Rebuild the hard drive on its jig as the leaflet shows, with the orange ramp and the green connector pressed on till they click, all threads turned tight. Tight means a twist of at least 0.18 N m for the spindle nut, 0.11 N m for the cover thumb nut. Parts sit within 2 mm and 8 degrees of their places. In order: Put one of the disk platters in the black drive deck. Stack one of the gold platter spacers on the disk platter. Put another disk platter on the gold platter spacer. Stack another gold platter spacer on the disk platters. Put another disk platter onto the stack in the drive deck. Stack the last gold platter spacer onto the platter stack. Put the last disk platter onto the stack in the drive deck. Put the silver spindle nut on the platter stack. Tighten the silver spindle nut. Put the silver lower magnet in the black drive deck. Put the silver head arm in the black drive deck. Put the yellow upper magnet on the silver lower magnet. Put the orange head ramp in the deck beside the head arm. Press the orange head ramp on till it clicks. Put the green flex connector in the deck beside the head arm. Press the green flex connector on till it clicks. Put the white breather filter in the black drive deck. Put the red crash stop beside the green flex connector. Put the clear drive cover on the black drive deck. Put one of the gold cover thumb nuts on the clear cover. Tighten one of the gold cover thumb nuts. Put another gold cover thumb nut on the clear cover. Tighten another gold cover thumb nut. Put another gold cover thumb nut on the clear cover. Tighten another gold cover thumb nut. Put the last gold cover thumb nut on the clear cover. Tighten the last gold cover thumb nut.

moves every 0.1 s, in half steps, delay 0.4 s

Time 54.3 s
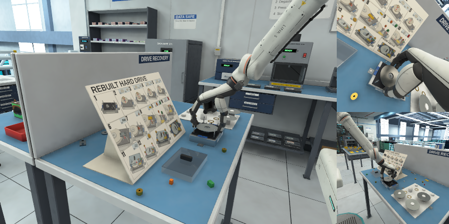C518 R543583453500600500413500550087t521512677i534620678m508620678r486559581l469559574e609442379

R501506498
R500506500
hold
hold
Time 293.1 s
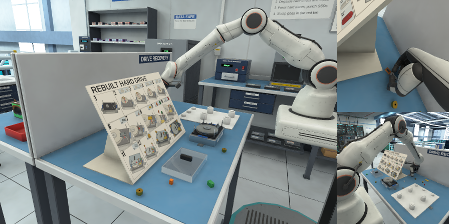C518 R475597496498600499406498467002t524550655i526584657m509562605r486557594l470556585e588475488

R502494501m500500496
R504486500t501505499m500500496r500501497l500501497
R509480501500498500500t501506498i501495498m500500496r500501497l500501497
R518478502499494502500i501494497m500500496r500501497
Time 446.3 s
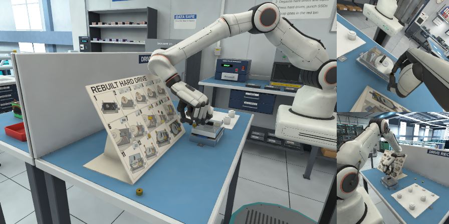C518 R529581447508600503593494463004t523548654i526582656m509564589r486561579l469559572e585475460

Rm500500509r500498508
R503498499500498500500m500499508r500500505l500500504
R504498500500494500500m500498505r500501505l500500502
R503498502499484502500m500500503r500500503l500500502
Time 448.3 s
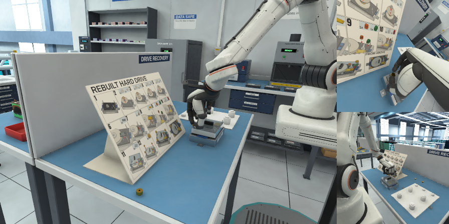C518 R529583449500600503468498595008t524546654i525588657m509562606r486557594l470556585e613450446

R506500501497450501500
R506498501499484502500
R503498499499498502500
hold
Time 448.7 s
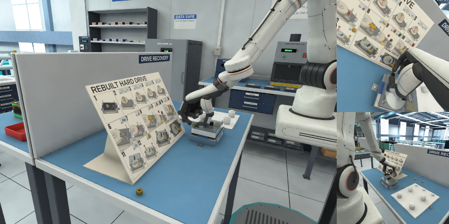C518 R529583449498600502412497547008t524546655i525588657m509562606r486557594l470556585e626441455

hold
R503496502
hold
hold
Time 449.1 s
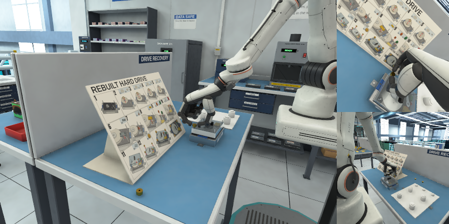C518 R529583449498600501406497533008t524546655i525588657m509562606r486557594l470556585e629440458

R502500501t500503500i500497500
Rt500505500i500495500
Ri500495500
Rt500503500i500498500
Rt501502499i501496498m500500499r500500499l500500499
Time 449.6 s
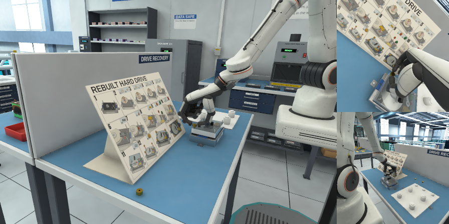C518 R529582449497600501406497533008t524546655i525588657m509562606r486557594l470556585e629440458

Rt501509495i502489494m500500496r500501496l500500497
Rt502516491i503483490m500499495r500500496l501500496
Rt502517491i504482490m500500495r500500496l501501496
R502498501500510500500t502518491i504481490m500500495r500500496l501501496
R500498500500544500500m500500495r500500496
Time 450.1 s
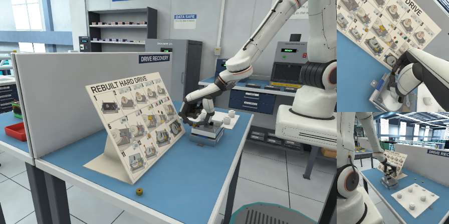C518 R529583449497600501406497533002t525550655i526584657m509562605r486557593l470556584e629440458

R499500497500578500500m500500496r500501496l500501497
R500500496500596500500m500500496r499501496l500501497
R500500496501606498500i499483490m500500496r499501496l500501497
R500502496501606498500m500500496r499501496l500501497
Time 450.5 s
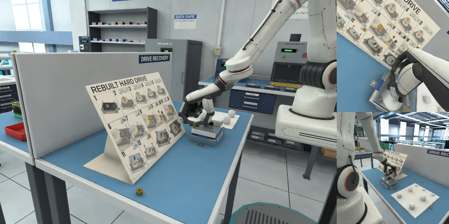C518 R529583449497600501412497547000t524550654i530582656m509562597r486557587l470557579e627440456

R500502496499606497500t505519490m500501497l500501497
R501500498499606497500
R501500498499606497500m500502498r500502498
R499502497498606499500
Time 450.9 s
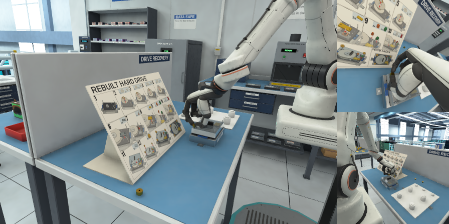C518 R529582449498600503459497591000t523550654i528581657m509562593r486558583l469558575e619445449

R498502499498606499500
R498502499497606498500
R497502501497606498500
R497502501498608499500
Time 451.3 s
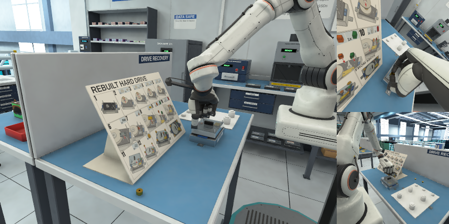C518 R530583448501600504536496593001t524550654i527582657m509563590r486559580l469559573e603458443

R497502501497604501500
R498502503497606501500
R498500503497600501500
R498500503497566501500
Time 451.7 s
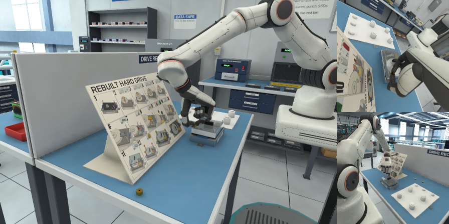C518 R529583448503600502592496539001t524550654i527582657m509564589r486560580l469559573e589470448

R501500503
R501500503497504501500
hold
hold
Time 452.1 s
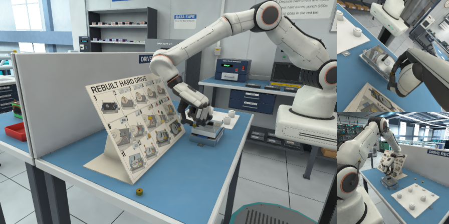C518 R529583447504600500594496466001t524550654i527582657m509564589r486560580l469559573e586473459

R501500503499496502500t502511496i501490495
R501500503499490502500t500501500i500499500
R502500501499478502500t500499500i500501500
R503500502500462500500t500498500i500501500
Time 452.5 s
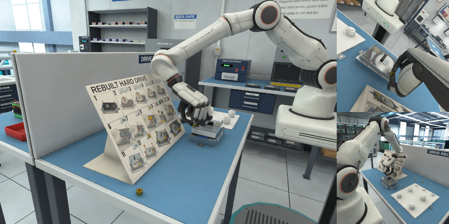C518 R529583447504600499592496461001t525550654i527582657m509564589r486560580l469559573e586473462

R504502500502432501500t500497500i500501499
R504502500502402501500t500497500i500502499
R506498499502386501500t500497500
R506496499503384499500
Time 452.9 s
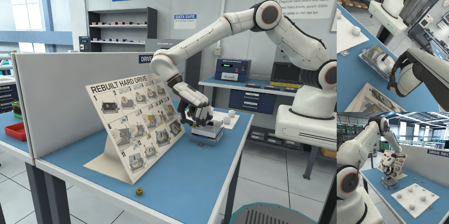C518 R529583448503600498596496473003t525550654i526584657m509564589r486560580l469559573e586473461

R504496500504384500500i500501500m500499504r500499502l500499502
R506498501504384500500i499501500m500498509r500496505l501498505
R505496503503384502500m500497511r500498508l500498504
R503496502503384502500m500499510r500499506l501498507
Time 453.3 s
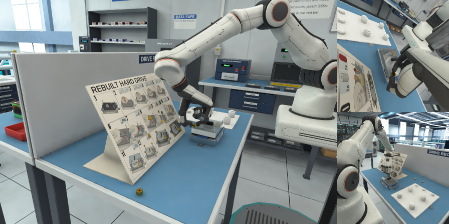C518 R529583448503600500590498543007t524546654i526586656m509564589r486560580l469559573e588472451

R504496500502386501500m500500507r500500504
R503496502502386501500m500500503r500500503l501499506
R502496504501392503500m499501502r500500503l501500503
R503498502501396503500r500500503l501500502
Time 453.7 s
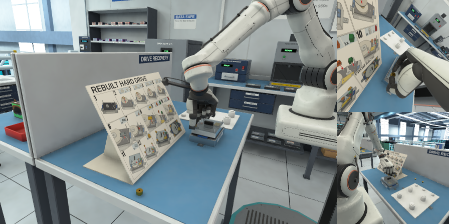C518 R529583449501600502515497599007t524545654i525587656m509561601r486557587l469557578e605456444

R503498502501400503500r500500503l500500501
R503498499501404503500m500500501l500500501
R504498500499422502500r500500502
R507498500497460501500
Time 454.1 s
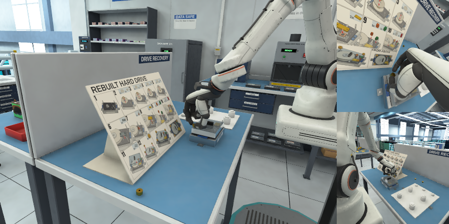C518 R529583449499600502445498583008t524545654i525588656m509561604r486557591l470556583e618446449

hold
R503498499499498502500
hold
hold
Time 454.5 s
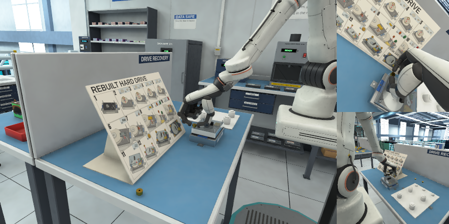C518 R529583449498600502406498535008t525545654i525588656m509561605r486557593l470556585e627440457

Rt500501500i500498500
Rt500505500i500495500
hold
Ri501495500
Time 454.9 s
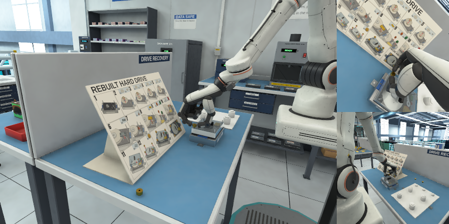C518 R529583449498600501406498533008t525545654i525588656m509561605r486557594l470556585e628440458

Rt500498500i500499499
Rt500504498i501494497m500500499r500500498l501500499
Rt501511495i502487493m500500496r500500496l501500496
Rt502518491i504481489m500500495r500500496
R502498501499504502500m500500495r500500496l501501496
R502496501499532502500t502518492i503481490m500500495r500500496l501501496
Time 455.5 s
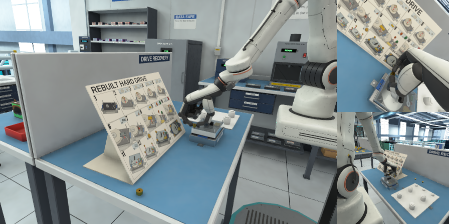C518 R529583449498600501406498533003t525549654i525584657m509561605r486557594l470556585e629440458

R499494502500568500500m500500496r500500496
R500494500500590500500t503518492m500500496r500501496l500501497
R502496501500600500500m500500496r500501496l500501497
R502496501501604498500
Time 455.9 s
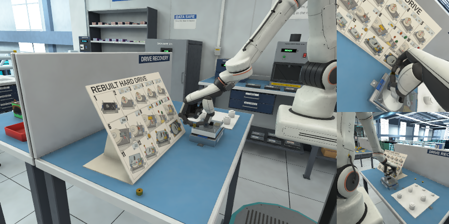C518 R529583449497600500407497537000t524551653i528582656m509561599r486557589l470556580e628440458

R503498499501608498500m500500496r499501496l500501497
R501498498499606497500
R500498500499606497500m500501497r499502498l500501498
R500498500499606497500
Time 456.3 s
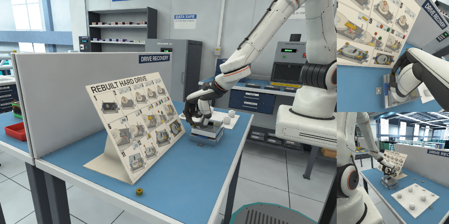C518 R529583449497600502452497588000t524550654i526581657m509562594r486557584l470558576e621444450

R500498500499606497500m500502499r500502499l500501499
R499498502498606499500
R499498502498606499500
R497498501498606499500
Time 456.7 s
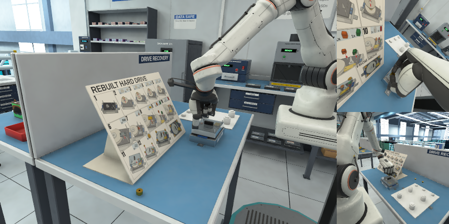C518 R530583448500600503529497596000t523550654i526581657m509562590r486559580l469559573e605456444

R499498502498606499500
R498498503497606501500
R498498503496604500500
R498496503496582500500
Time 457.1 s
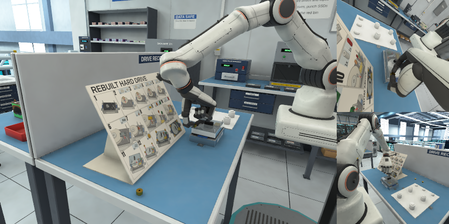C518 R529583448503600502589496546001t523551654i526582657m509564589r486560580l469560572e591469447

R501496503497540501500
hold
hold
hold
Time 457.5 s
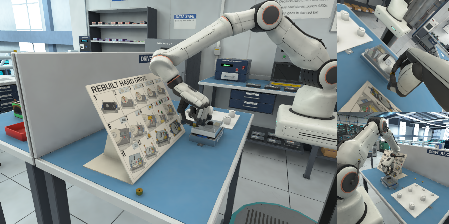C518 R529583448504600500594496466001t523551654i526582657m509564589r486560580l469560572e586473461

hold
R501496503497496501500t503509496i502491495
R501496503499490502500t500500499i500499500
R501496503500480500500t500499500i500501500
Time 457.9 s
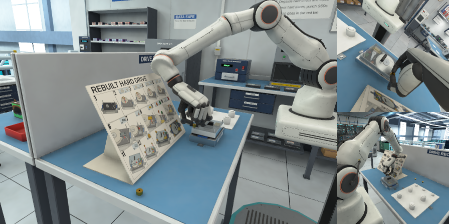C518 R529583448504600499592496461001t523551654i526582657m509564589r486560580l469560572e586472462

R502498501500464500500t500498500i500501500
R503500499500430500500t500498500i500501499
R504500500502400501500t500497500i500501499
R506500499504388500500t500496500i500502499
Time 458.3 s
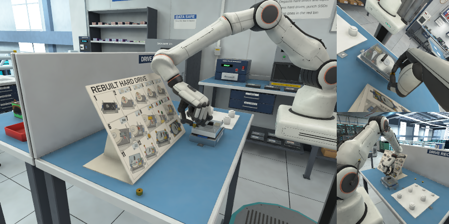C518 R529583448503600498595497469003t524550654i525584658m509564589r486560580l469560572e586473461

R506498501504386500500t500498500
R506496501504384500500i499502499m500499503r500499502l500499502
R505496503504382500500t500500501m500499508r500499505l501497504
R503496502504384500500t501500501m500498510r500499505l501497508
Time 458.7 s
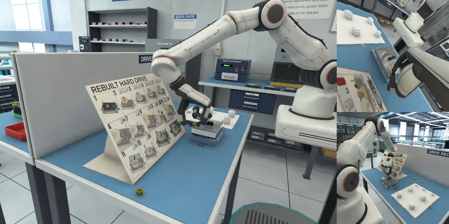C518 R529583448503600500594498533007t524547654i525586657m509564589r486560580l469560572e588472451

R503498502503384502500m500499510r500498509l501499504
R503498502502388501500i500499500m500500507l500500502
R505496503502388501500m500500503r500499507l500500502
R503496502501388503500m500500503r500500503
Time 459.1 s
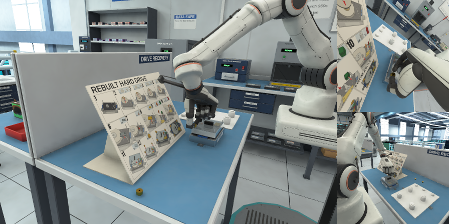C518 R529583449502600502545498589008t523546654i525588656m509562595r486559583l469558575e597463445

R503496502501394503500r500500502l500500502
R503498502501400503500l501500502
R503498502501406503500
R504500500499422502500l501500502
